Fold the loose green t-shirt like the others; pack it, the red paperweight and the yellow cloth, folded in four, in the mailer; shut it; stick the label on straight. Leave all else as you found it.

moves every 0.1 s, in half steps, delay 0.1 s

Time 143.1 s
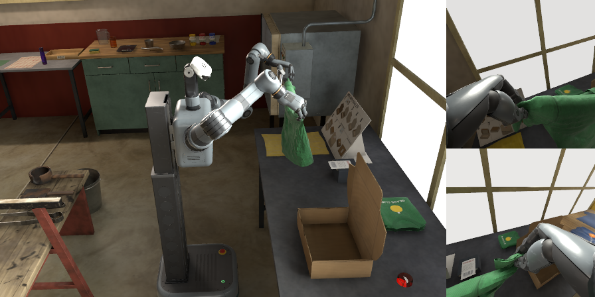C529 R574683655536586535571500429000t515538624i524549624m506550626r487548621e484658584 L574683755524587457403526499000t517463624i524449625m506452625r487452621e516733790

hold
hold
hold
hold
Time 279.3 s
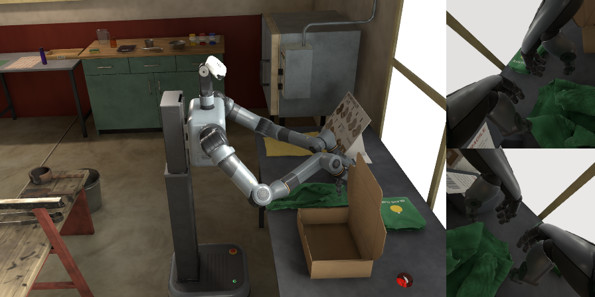C529 R631784650500600500598500521047t517515623i526579625m506578625r485579621e525755609 L634783678500600500410500544047t517485624i526422625m506421625r485421621e542742746

L502504501
hold
hold
R502506501t500502500i500498500m500498500r500498500 L502508501500502500500t500498500i500502500m500502500r500503500
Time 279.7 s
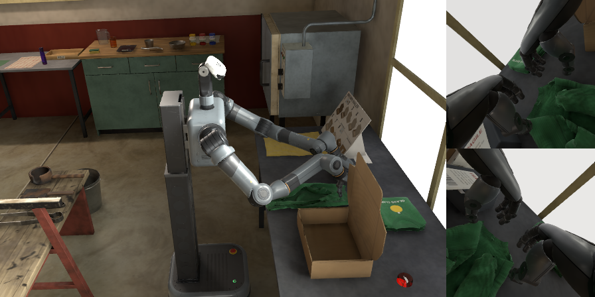C529 R631785650500600499598500521047t517515623i526579625m506578625r485579621e526755610 L634785678501600500410500544047t517485624i526422625m506421625r485421621e542742745

R504514502502502501500t500506500i500497500 L502516501501502503500t500495500i500503500
R507524503t500502500i500498500 L501524503501504503500t500498500i500501500m500502500
R507530503499504502500t500506500i500496500m500498500 L503528503501506503500
R506532505499504502500t500499500i500500499m500500499 L503534503501506503500
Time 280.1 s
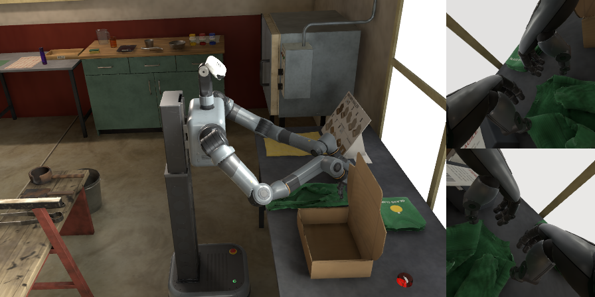C529 R632789650500600500598500520042t517518623i526576625m506576625r485577621e526755611 L634789678499600501411499546042t517482624i526424625m506423625r485424621e542742744

R506530505i500501500m500501500 L503532503501506503500
R505526502500502500500m500501500 L501526503501506503500
R504518502 L501518503
R501510503
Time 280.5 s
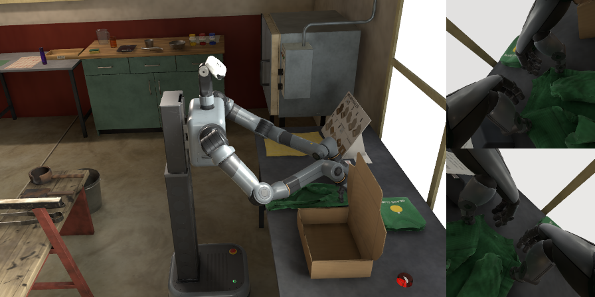C529 R634795651499600500598501518043t517518623i526577625m506577624r485577621e526756613 L635795679497600502413497549043t517482624i526423625m506423625r485424621e542742742

hold
hold
hold
R500500500502500501500 L500502500
R500504500 L500506500
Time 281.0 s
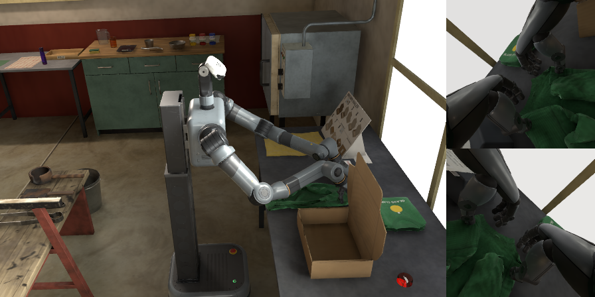C529 R634796652499600500598501518043t517517623i526577625m506577624r485577621e526756614 L635796679497600502413497549043t517482624i526423625m506423625r485424621e542742741

R500506500 L500508500
R500506500 L500508500
R500506500 L500506500
R500506500 L500506500
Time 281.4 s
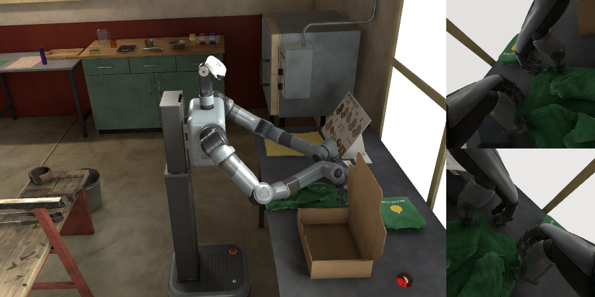C529 R634797652499600501598501518043t517517623i526577625m506577624r485577621e526756614 L635797679497600502413497549043t517483624i526423625m506423625r485424621e542742741

R500506500 L500508500
R500508500t500500501
Lt501501500
hold
Rt501499500
hold
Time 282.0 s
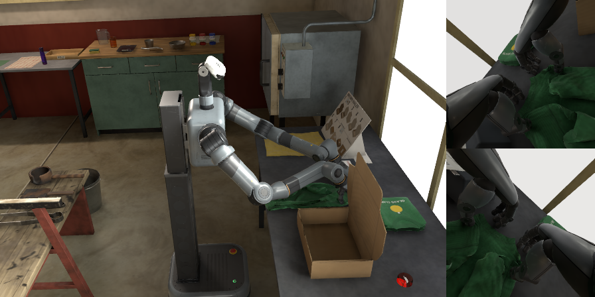C529 R634797652498600500598501518043t516517624i526577625m506577624r485577621e526756614 L635797679497600502413497550043t516483623i526423625m506423625r485424621e542742740

hold
L500508500499500502500
R498510499499500502500 L500508500501500503500
R497510501498500505500 L499510502503500503500
R497512501497502507500 L497510501502500505500
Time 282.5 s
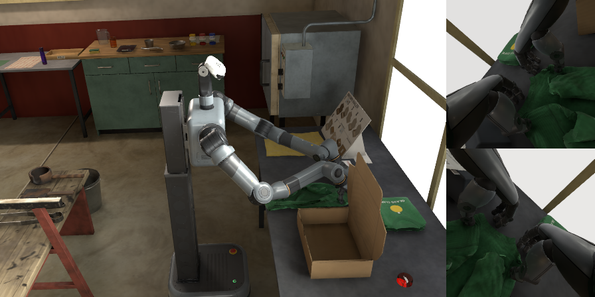C529 R633797652497600500598503518042t516518623i526577625m506577624r485577621e527756614 L635797679496600502413495550043t516482623i526423625m506423625r485424621e542742740

R496512500499502508500 L497512501502500505500t501501500
R496510500499500506500t501498500 L498512499502500505500t501501500i500501500
R496512500i500499500
R497512501498500504500i500498500 L496512500503500503500i500502500
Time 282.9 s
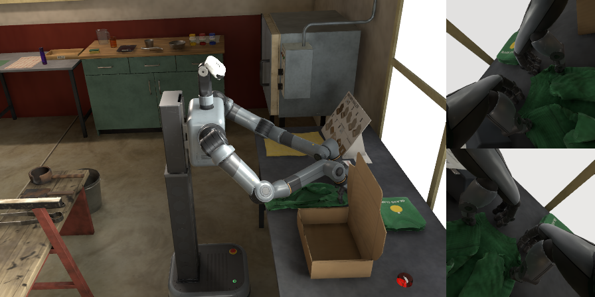C529 R633797652494600499598506517044t517517624i526578625m506577624r485577621e528755615 L635797679494600503413493550043t517483623i526423624m506424625r485424621e542740738

hold
L497512501
Ri500498500
Ri500497500
Li500502501
Rt500504500i500495500m500496500r500496500 Lt499496500i500504500m500504500r500505500
Rt500505500m500495500r500495500 Lt499495500i500505500m500505500
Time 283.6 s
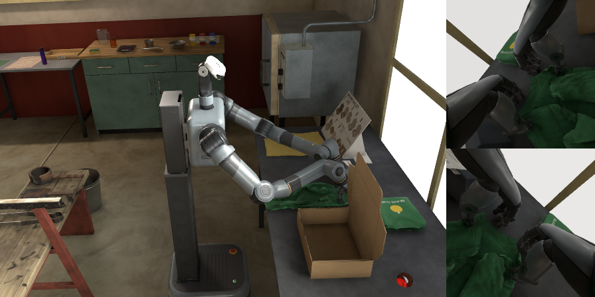C529 R633797652494600499598506517044t517517623i526577625m506576624r485577621e528755615 L634797679494600503413493550043t517483623i526423625m506424625r485424621e542740738

Ri500495500m500495500 Li499506500m500505500r501506500
Rt500504500i499495500m500495500r500496500 Lt500496500m500505500r501506500
Rt500504500i499494500m500495500r500496500 Lt500496500m500505500r501506500
Rt500504500m500495500r500496500 Lt500496500i499506500m500505500r501506500
